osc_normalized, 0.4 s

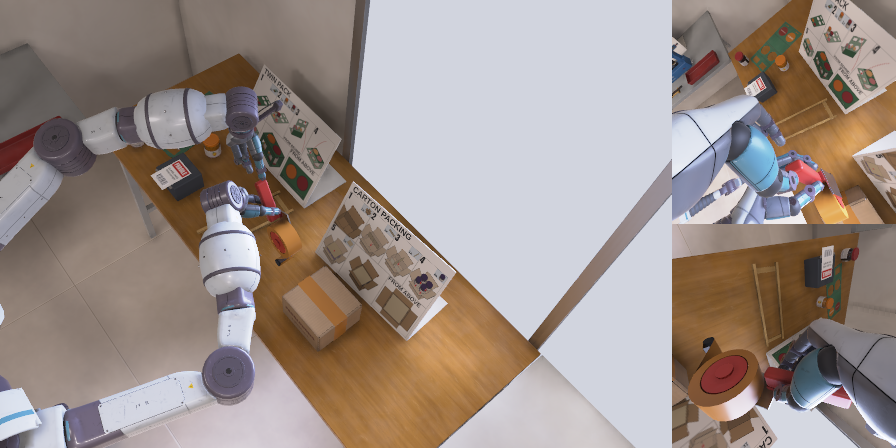R 916 28 301, 77 -33 -55, -4 83 -55, 16, tips 21 40 153, 29 76 154, 6 75 154. L 919 99 409, -2 -50 -87, 3 -87 50, 29, tips 22 -24 153, 22 -93 155, 9 -54 93. Base. Camera 369 -836 1828, 37 39 -84, 78 -63 5

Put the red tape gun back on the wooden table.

[0.072, -0.436, 0.373, 0.203, 0.037, -0.352, 1.00, 0.000, 0.000, 0.000, 0.000, 0.000, 0.000, 0.000, 0.000, 0.000, -0.141, 0.181, -0.099, 0.067, -0.337, -0.246, 0.72, 0.001, -0.022, -0.003, 0.004, 0.030, -0.003, 0.000, 0.000, -0.007, 0.000, 0.000, 0.000]
